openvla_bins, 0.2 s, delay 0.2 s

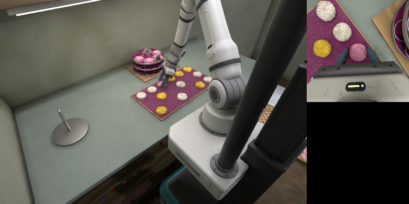R 50 -124 1096, -39 72 57, -14 -66 74, 60. Base. Camera 1469, -4 -74 -67

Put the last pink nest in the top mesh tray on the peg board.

128 128 128 128 128 128 125 128 128 128
